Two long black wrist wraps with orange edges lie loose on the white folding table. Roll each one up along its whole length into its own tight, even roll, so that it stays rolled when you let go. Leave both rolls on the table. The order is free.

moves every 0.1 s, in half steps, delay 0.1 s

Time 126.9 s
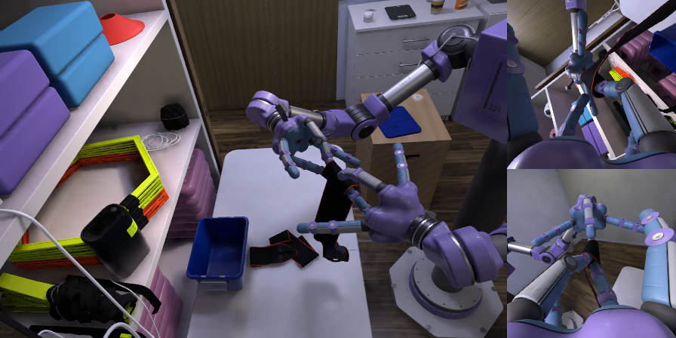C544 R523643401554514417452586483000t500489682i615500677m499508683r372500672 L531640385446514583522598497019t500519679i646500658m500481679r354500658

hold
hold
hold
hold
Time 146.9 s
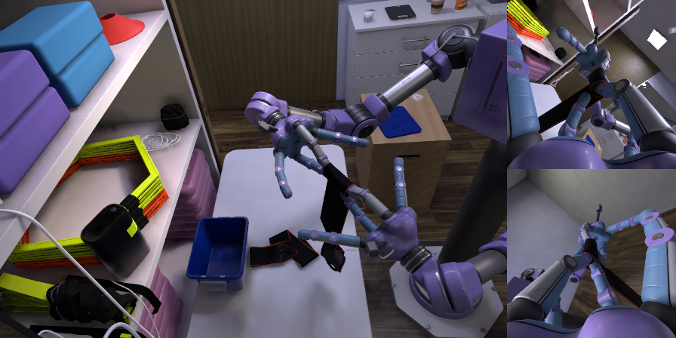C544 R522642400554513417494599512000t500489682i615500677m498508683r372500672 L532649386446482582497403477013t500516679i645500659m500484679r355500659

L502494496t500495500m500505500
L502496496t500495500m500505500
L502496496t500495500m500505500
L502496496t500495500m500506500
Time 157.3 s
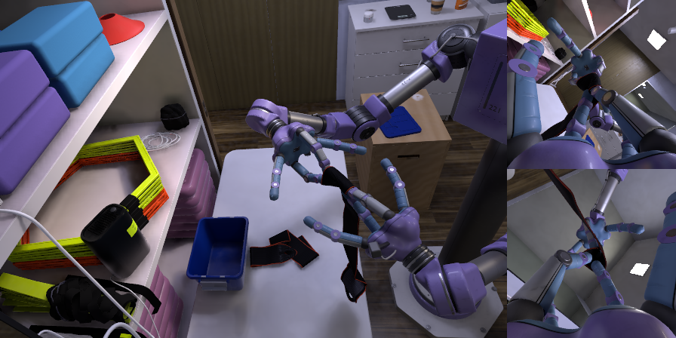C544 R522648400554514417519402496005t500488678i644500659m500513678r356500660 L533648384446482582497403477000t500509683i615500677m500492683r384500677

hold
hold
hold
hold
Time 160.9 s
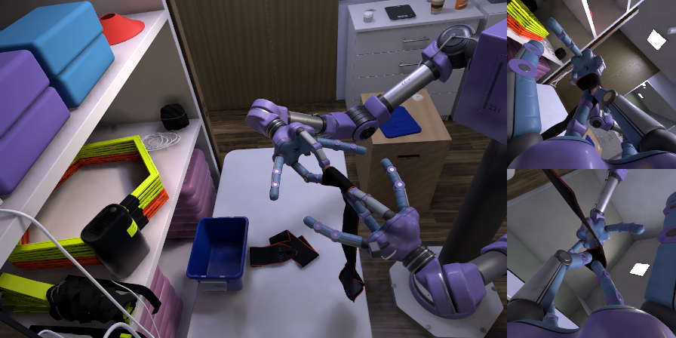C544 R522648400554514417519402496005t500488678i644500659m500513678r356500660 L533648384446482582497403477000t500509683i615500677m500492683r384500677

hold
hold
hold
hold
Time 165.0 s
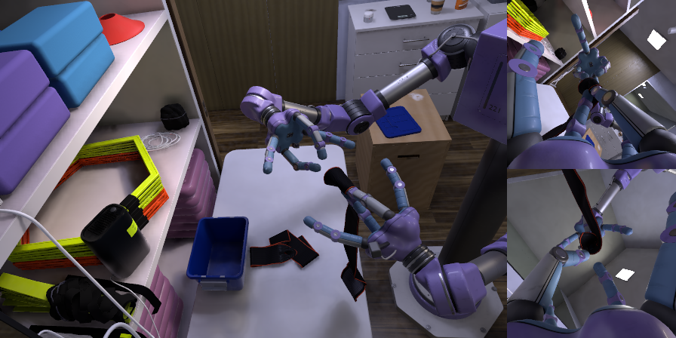C544 R518643409554514417536407507018t500481679i646500657m500519679r354500657 L533648384446482582497403477000t500509683i615500677m500492683r384500677

hold
hold
hold
hold
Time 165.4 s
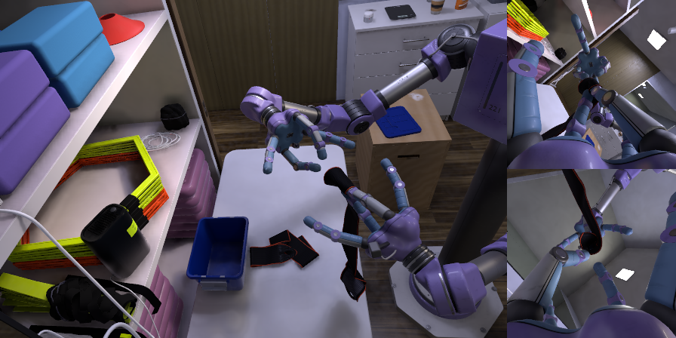C544 R518643409554514417535407507018t500481679i646500657m500519679r354500657 L533648384446482582497403477000t500509683i615500677m500492683r384500677

hold
hold
hold
hold
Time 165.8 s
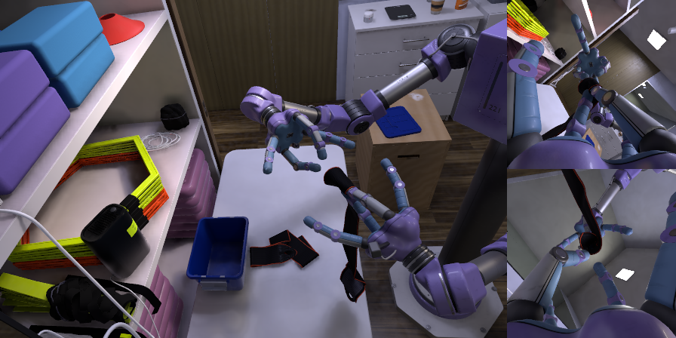C544 R518643409554514417535407507018t500481679i646500657m500519679r354500657 L533648385446482582497403477000t500509683i615500677m500492683r384500677

hold
hold
hold
hold
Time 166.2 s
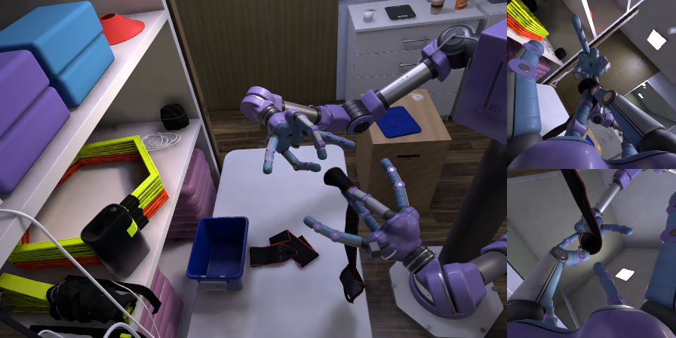C544 R518643409554514417535407507018t500481679i646500657m500519679r354500657 L533648385446482582497403477000t500509683i615500677m500492683r384500677

hold
hold
hold
hold
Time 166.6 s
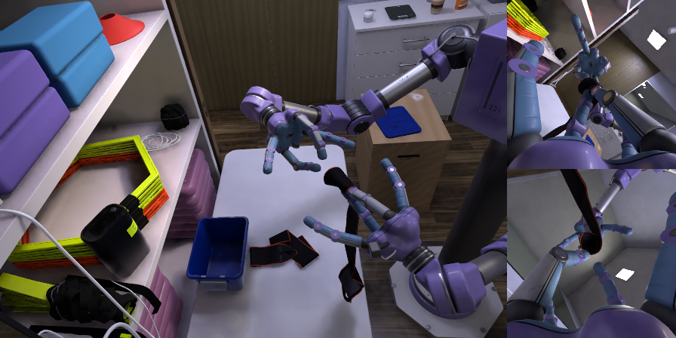C544 R518643409554514417535407507018t500481679i646500657m500519679r354500657 L533648384446482582497403477000t500509683i615500677m500492683r384500677

hold
hold
hold
hold
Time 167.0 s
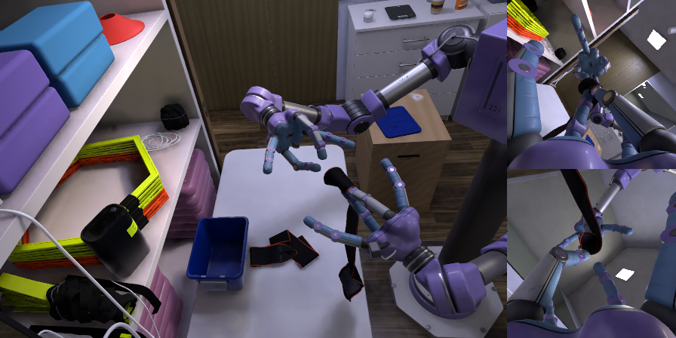C544 R518643409554514417535407507018t500481679i646500657m500519679r354500657 L533648384446482582497403477000t500509683i615500677m500492683r384500677

hold
hold
hold
hold
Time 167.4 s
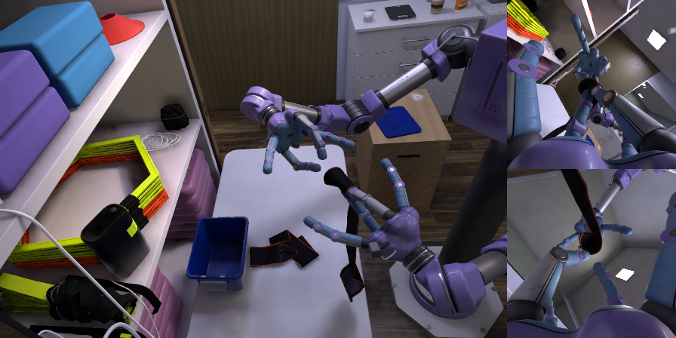C544 R518643409554514417535407507018t500481679i646500657m500519679r354500657 L533648384446482582497403477000t500509683i615500677m500492683r384500677

hold
hold
hold
hold
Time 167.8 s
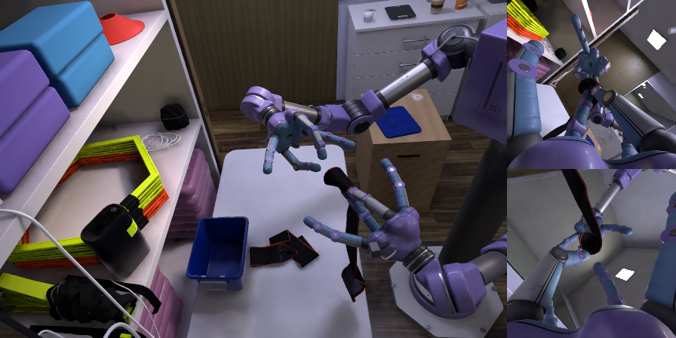C544 R518643409554514417535407507018t500481679i646500657m500519679r354500657 L533648384446482582497403477000t500509683i615500677m500492683r384500677

hold
hold
hold
hold
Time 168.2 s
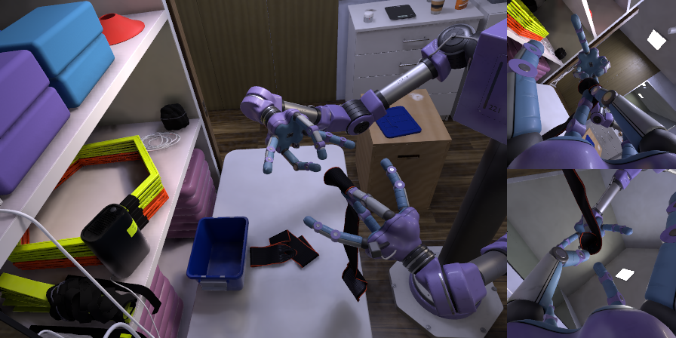C544 R518643409554514417535407507018t500481679i646500657m500519679r354500657 L533648384446482582497403477000t500509683i615500677m500492683r384500677

hold
hold
hold
hold
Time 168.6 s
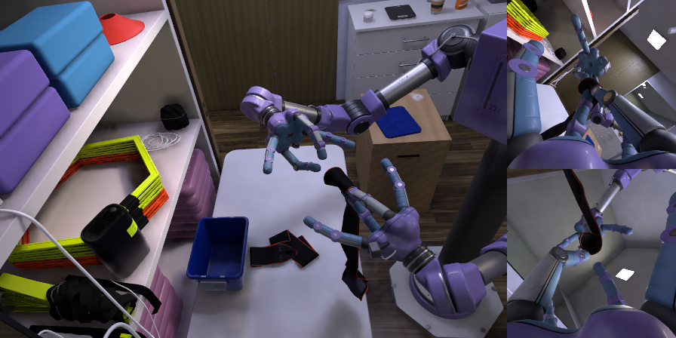C544 R518643409554514417535407507018t500481679i646500657m500519679r354500657 L533648384446482582497403477000t500509683i615500677m500492683r384500677

hold
R513504493514504477500
R525508484527506458500
R526506478525506462500
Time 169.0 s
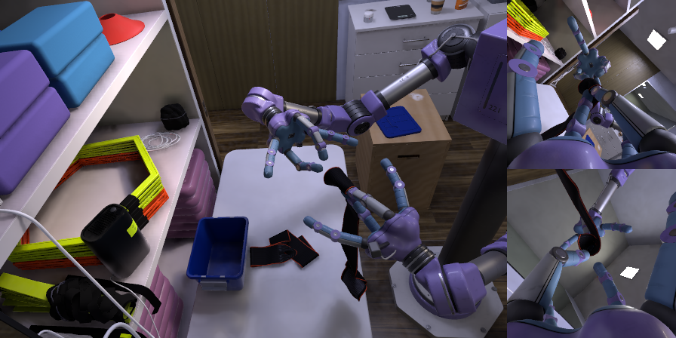C544 R520644408554514417525403500018t500481679i646500657m500519679r354500657 L533648385446482582497403477000t500509683i615500677m500492683r384500677

R520502474516504477500
R518500473509502485500
R518500473
R511494481489498515500
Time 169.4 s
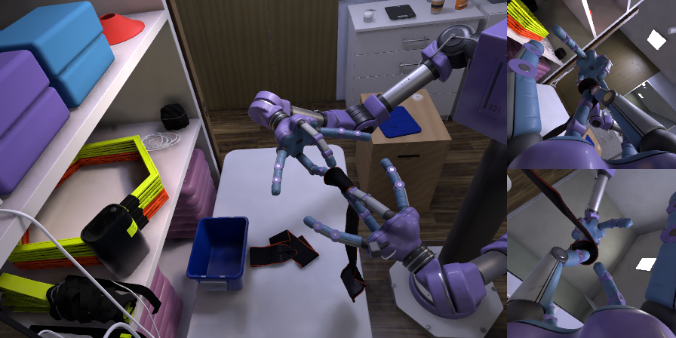C544 R524644403554514417509401489018t500481679i646500657m500519679r354500657 L533648385446482582497403477000t500509683i615500677m500492683r384500677

R506488494475494538500
R502486500463490559500
R502488502454488572500
R500494502452488574500
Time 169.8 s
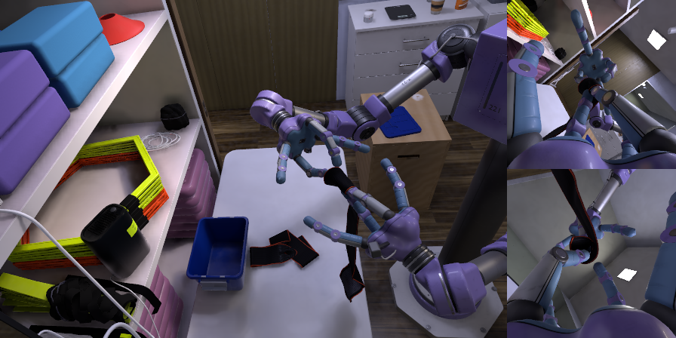C544 R526642401554514417533406506018t500481679i646500657m500519679r354500657 L533648385446482582497403477000t500509683i615500677m500492683r384500677

R500498502455490570500
R500500502462492557500
R500500502471492542500
R500500502484496523500
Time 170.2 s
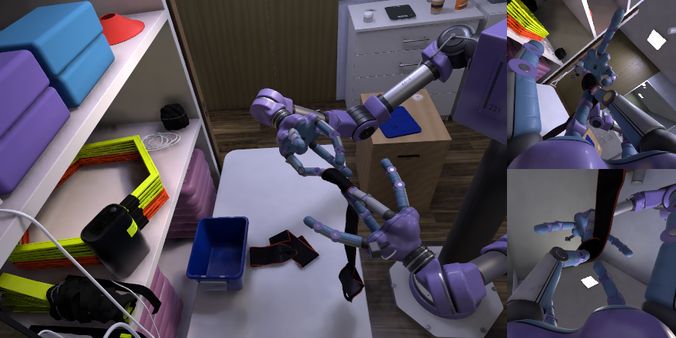C544 R526641402554514417573443538018t500481679i646500657m500519679r354500657 L533648384446482582497403477000t500509683i615500677m500492683r384500677

R500500500
hold
hold
hold
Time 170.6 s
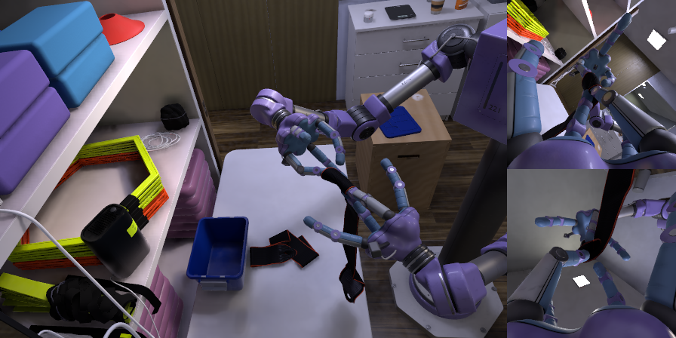C544 R526641402554513417576450541018t500481679i646500657m500519679r354500657 L533648384446482582497403477000t500509683i615500677m500492683r384500677

hold
hold
hold
hold
